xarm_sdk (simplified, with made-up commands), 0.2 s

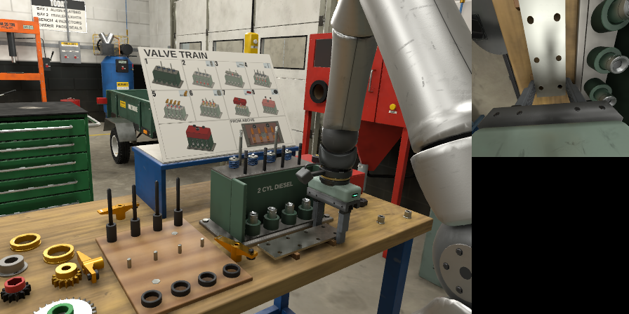R 422 -220 6, 0 0 -100, 100 0 0, 58. Base. Camera -55 367 366, 80 -54 -26, -55 -83 4
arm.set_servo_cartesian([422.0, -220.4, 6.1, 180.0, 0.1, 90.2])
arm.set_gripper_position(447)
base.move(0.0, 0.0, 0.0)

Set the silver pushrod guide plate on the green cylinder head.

arm.set_servo_cartesian([422.0, -220.4, 8.0, 180.0, 0.1, 90.2])
arm.set_gripper_position(369)
base.move(0.0, -0.1, 0.0)
